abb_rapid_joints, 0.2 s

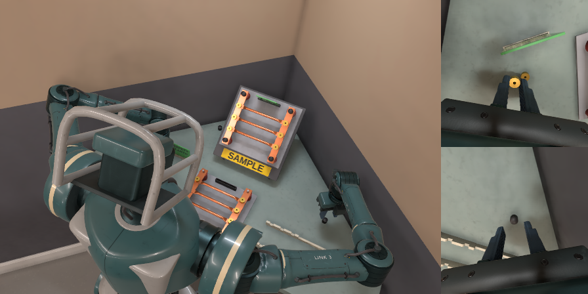R joints 77 60 -96 84 -95 72 -11, 488 -383 60, 1 0 -100, 59 -81 0, 36. L joints 92 52 -117 105 83 -64 24, 431 256 61, 2 0 -100, -51 -86 -1, 19. Torso joints 486. Base. Camera -228 -315 1178, 56 28 -78, 47 -88 2
T_ROB_R: MoveAbsJ [77.1,59.7,-95.9,83.8,-95.0,71.7,-10.6], vmax, fine, tool0;
T_ROB_R: g_MoveTo 35.8;
T_ROB_L: MoveAbsJ [91.9,52.2,-117.4,105.5,82.9,-64.5,23.8], vmax, fine, tool0;
T_ROB_L: g_MoveTo 18.7;
Set_torso [485.9];
Set_base [0.0,0.0,0.0];

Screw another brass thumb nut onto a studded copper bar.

T_ROB_R: MoveAbsJ [77.0,59.7,-95.9,83.8,-95.0,71.6,-10.7], vmax, fine, tool0;
T_ROB_L: MoveAbsJ [93.4,48.3,-116.5,111.4,82.6,-66.8,53.4], vmax, fine, tool0;
T_ROB_L: g_MoveTo 0.0;
Set_base [-0.1,0.0,0.0];
